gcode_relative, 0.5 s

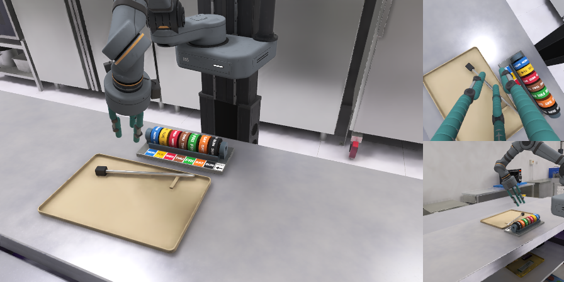R 518 45 138, -21 -40 -89, -88 -32 35, 40. Base. Camera 991 624 592, -68 -46 -57, -54 84 -3

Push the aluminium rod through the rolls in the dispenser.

G91 G1 X55.3 Y-67.7 Z-38.3 A18.9 B-10.7 C-23.3 S39.9
